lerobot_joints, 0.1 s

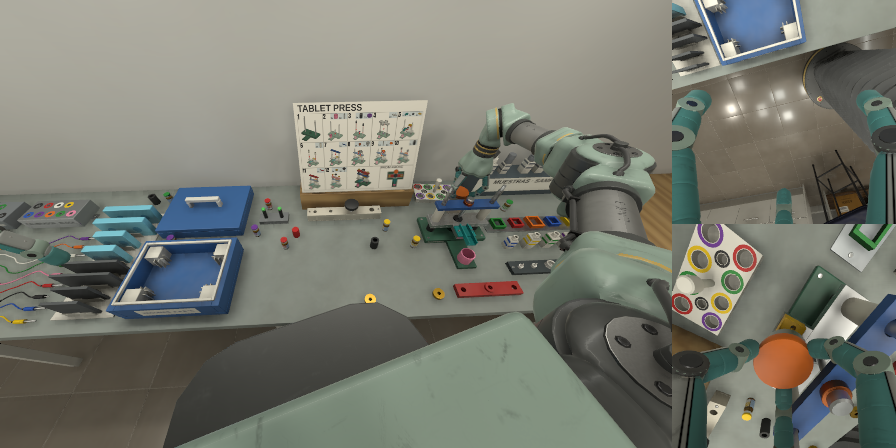R joints 81 62 -92 51 -115 95 -25, 503 -606 153, 0 1 -100, -96 26 0, 51, tips 0 -35 146, 30 16 146, -28 16 145. L joints 132 67 -96 122 -111 138 -83, 329 329 451, 0 0 -100, 0 -100 0, 142, tips 0 82 147, 71 -41 147, -71 -41 147. Torso joints 469. Base. Camera 98 -24 679, 59 -20 -78, -31 -95 0
{"right_j1.pos": 80.8, "right_j2.pos": 61.7, "right_j3.pos": -92.0, "right_j4.pos": 50.6, "right_j5.pos": -115.2, "right_j6.pos": 95.1, "right_j7.pos": -24.7, "right_grip.pos": 36, "right_thumb_x.pos": 0.0, "right_thumb_y.pos": -34.5, "right_thumb_z.pos": 145.7, "right_index_x.pos": 29.5, "right_index_y.pos": 16.0, "right_index_z.pos": 145.6, "right_middle_x.pos": -28.3, "right_middle_y.pos": 16.0, "right_middle_z.pos": 144.9, "left_j1.pos": 132.0, "left_j2.pos": 66.6, "left_j3.pos": -96.2, "left_j4.pos": 121.8, "left_j5.pos": -110.7, "left_j6.pos": 138.3, "left_j7.pos": -83.1, "left_grip.pos": 100, "left_thumb_x.pos": 0.0, "left_thumb_y.pos": 82.0, "left_thumb_z.pos": 146.6, "left_index_x.pos": 71.1, "left_index_y.pos": -41.1, "left_index_z.pos": 146.5, "left_middle_x.pos": -71.1, "left_middle_y.pos": -41.0, "left_middle_z.pos": 146.5, "t1.pos": 468.9, "forward.pos": 0.0, "left.pos": 0.0, "turn_left.pos": 0.0}

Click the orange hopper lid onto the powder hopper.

{"right_j1.pos": 79.2, "right_j2.pos": 61.2, "right_j3.pos": -91.5, "right_j4.pos": 49.6, "right_j5.pos": -114.4, "right_j6.pos": 93.7, "right_j7.pos": -24.7, "right_grip.pos": 25, "right_thumb_x.pos": 0.0, "right_thumb_y.pos": -9.6, "right_thumb_z.pos": 136.0, "right_index_x.pos": 0.0, "right_index_y.pos": -0.2, "right_index_z.pos": 131.3, "right_middle_x.pos": -0.8, "right_middle_y.pos": 0.9, "right_middle_z.pos": 131.5, "left_j1.pos": 131.9, "left_j2.pos": 66.5, "left_j3.pos": -96.2, "left_j4.pos": 121.8, "left_j5.pos": -110.7, "left_j6.pos": 138.3, "left_j7.pos": -83.0, "left_grip.pos": 100, "left_thumb_x.pos": 0.0, "left_thumb_y.pos": 82.0, "left_thumb_z.pos": 146.6, "left_index_x.pos": 71.1, "left_index_y.pos": -41.1, "left_index_z.pos": 146.5, "left_middle_x.pos": -71.1, "left_middle_y.pos": -41.0, "left_middle_z.pos": 146.5, "t1.pos": 468.9, "forward.pos": 0.0, "left.pos": -0.1, "turn_left.pos": 0.0}
